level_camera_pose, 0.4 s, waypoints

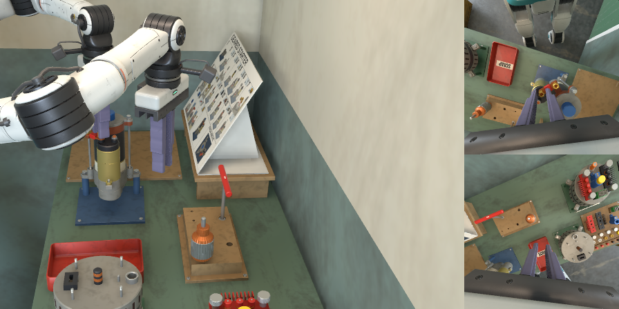R -99 557 996, 0 100 0, -36 0 -93, 19. L -266 609 1229, 0 100 0, -57 0 82, 23. Base. Camera 846, 3 47 88, 100 -7 0
R475639499500600500464500407019 L434652557500600500443500582023 B500500500

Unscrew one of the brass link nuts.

L434652557500600500470500596000
